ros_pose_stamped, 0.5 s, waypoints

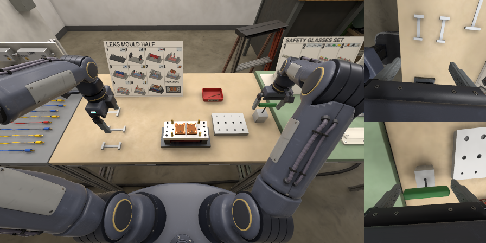R 520 -417 99, 0 0 -100, 0 100 0, 110. L 387 278 188, 0 0 -100, 100 0 0, 106. Base. Head 0 55. Camera 45 0 656, 57 0 -82, 0 -100 0
right_pose: {position: {x: 0.5199, y: -0.4174, z: 0.0986}, orientation: {x: -0.001, y: 1.000, z: 0.001, w: 0.000}}
right_gripper: {position: 0.1100}
left_pose: {position: {x: 0.3873, y: 0.2776, z: 0.1882}, orientation: {x: -0.706, y: -0.708, z: 0.001, w: 0.001}}
left_gripper: {position: 0.1059}
base: {forward: 0.0000, left: 0.0000, turn_left: 0.000}
head: {pan: 0.000, tilt: 0.961}

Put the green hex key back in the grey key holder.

right_pose: {position: {x: 0.5199, y: -0.4174, z: 0.1636}, orientation: {x: -0.001, y: 1.000, z: 0.001, w: -0.002}}
left_pose: {position: {x: 0.3879, y: 0.2781, z: 0.1884}, orientation: {x: -0.706, y: -0.709, z: 0.000, w: -0.001}}
base: {forward: 0.0003, left: 0.0000, turn_left: 0.000}
